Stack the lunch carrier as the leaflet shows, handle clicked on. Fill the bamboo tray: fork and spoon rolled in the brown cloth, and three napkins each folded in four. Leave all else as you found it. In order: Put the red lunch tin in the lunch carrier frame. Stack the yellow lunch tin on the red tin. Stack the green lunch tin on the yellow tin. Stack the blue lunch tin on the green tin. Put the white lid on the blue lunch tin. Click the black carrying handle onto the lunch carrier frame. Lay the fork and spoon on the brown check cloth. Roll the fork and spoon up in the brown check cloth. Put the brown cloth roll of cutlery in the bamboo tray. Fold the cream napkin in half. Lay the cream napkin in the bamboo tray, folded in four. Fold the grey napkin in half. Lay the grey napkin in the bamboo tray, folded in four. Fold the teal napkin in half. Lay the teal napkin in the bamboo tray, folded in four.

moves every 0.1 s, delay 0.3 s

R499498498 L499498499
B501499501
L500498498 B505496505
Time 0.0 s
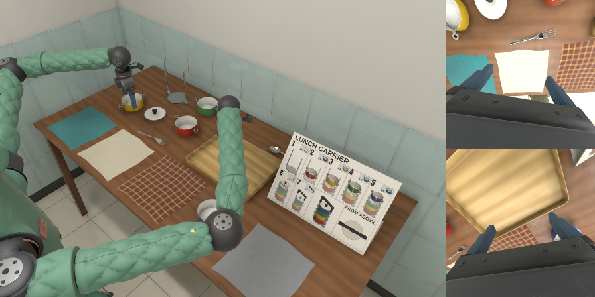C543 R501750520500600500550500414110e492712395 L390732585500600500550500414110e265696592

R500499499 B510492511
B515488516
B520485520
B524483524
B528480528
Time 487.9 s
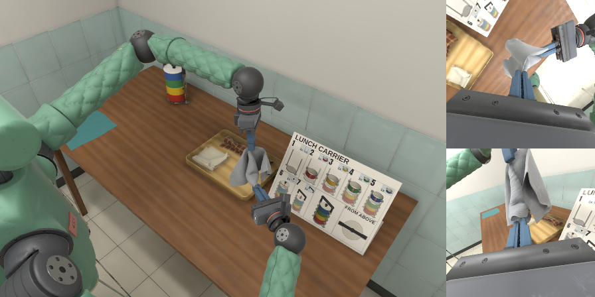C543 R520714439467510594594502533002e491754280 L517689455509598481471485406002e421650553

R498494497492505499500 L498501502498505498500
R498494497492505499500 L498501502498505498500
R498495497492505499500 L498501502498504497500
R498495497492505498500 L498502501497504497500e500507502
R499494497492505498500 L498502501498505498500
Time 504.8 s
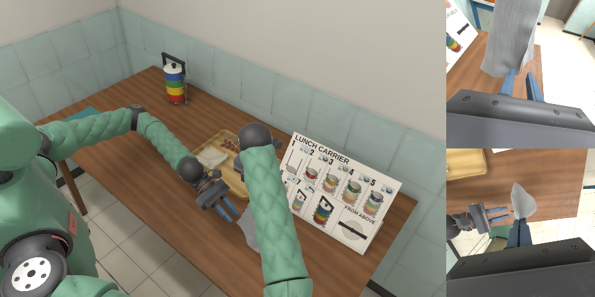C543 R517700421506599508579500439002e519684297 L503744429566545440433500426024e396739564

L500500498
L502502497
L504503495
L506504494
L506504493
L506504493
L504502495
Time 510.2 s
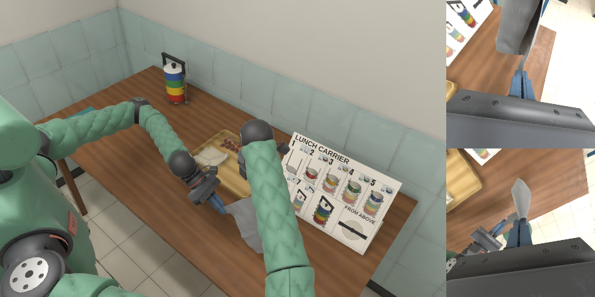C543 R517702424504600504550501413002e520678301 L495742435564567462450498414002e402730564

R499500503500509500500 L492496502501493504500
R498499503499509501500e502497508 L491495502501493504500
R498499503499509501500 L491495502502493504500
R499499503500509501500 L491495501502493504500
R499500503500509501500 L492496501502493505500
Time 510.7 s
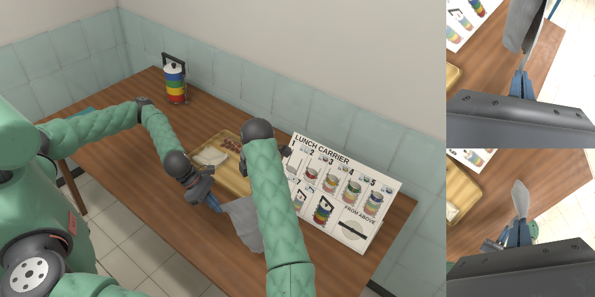C543 R518702426503600502533501406002e521677303 L491741436562573472462497408002e407728562

R499500503499510501500 L492496502502493505500
R498499503499510501500 L492496502502493504500
R498499504500509501500 L491496502502493504500
R499500504500509501500 L491496502502493504500
R499500504500509500500 L492495501502493504500
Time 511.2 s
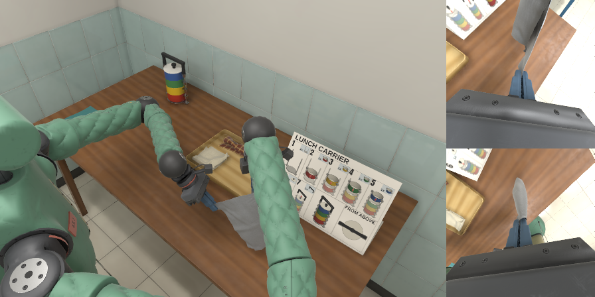C543 R518703427501600500516500401002e521677305 L487739437559579483474498403002e412725559

R498501505500509500500 L492495501501494504500e508494495
R498501506500510500500 L493495501501494504500e507494497
R499501506500510500500 L494495501500493504500
R499501507500509500500 L494496500499493505500
R498502507500509500500 L495495500499493505500
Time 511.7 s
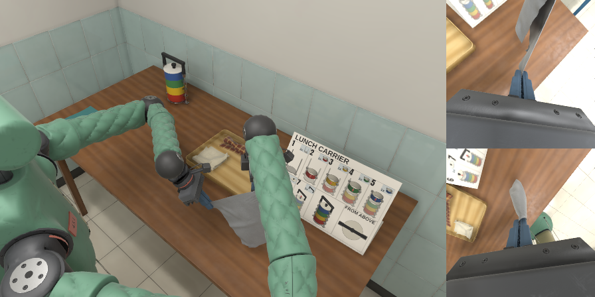C543 R518704429500600500498500400002e522677307 L483737438555583492487500401002e418722557

R498502507499509500500 L496495500499493505500
R498501506500510500500 L496495500500493504500
R498501506500510499500 L496495500500493504500e506494498
R498501506500508499500 L496495499499494504500e505488499
R498500504500505500500 L497496499499496503500e502492501
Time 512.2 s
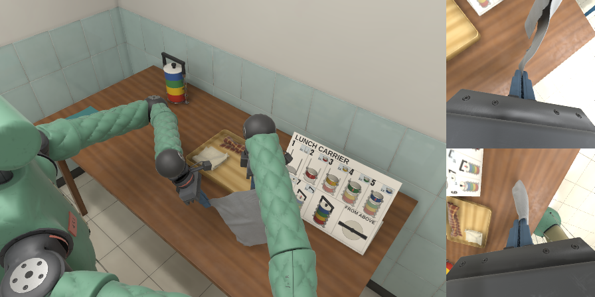C543 R518706433499600500480500402002e523677310 L481735438547588498500498400002e422721553

R499499502 L497498500
hold
hold
hold
R498500503500504500500 L498497500500497501500e501495501
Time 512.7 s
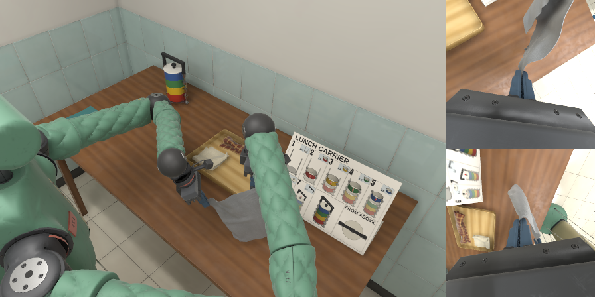C543 R518707435500600500470500404002e523677312 L480734437543590501508497400002e424717553

R498501506500508500500 L496495500499494503500e504487499
R498501507500510500500 L496494499499493505500e505484501
R498501507500509500500 L496495500499494505500e504487499
R499502507500509499500 L496495500499494505500e503487500
R499502507500510499500 L495495500499493504500e503486500
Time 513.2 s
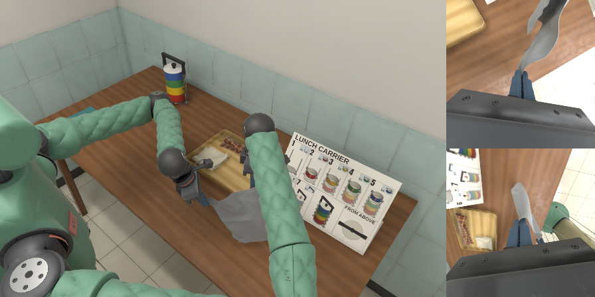C543 R518708436500600500463500407002e523677313 L480733437540592502513497401002e427712552

R498501506500510500500 L495494499499493504500e503484501
R498501506500509500500 L495494499499493505500e503486500
R499501507500509500500 L496494499499493505500e503487499
R499502507500509500500 L496495500499493505500e502487500
R498502508500509500500 L495495500499494504500e501486500
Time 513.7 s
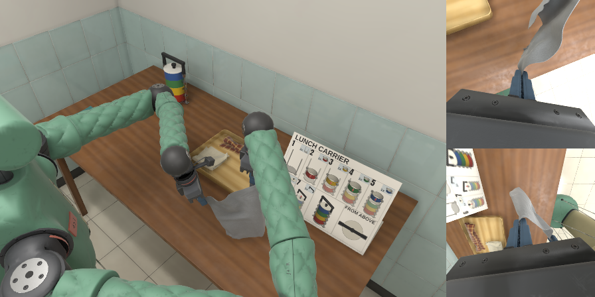C543 R518709440500600500447500415002e524677316 L478731437531595505526497404002e429702552

R497502509500510500500 L495494499499494504500e501486500
R497502510500510499500 L495494499499493504500e502487498
R497504512500509499500 L496495499499493505500e501486500
R497504514500509500500 L496495500499493505500e500487501
R497504515500509500500 L496494500499493504500e500487501
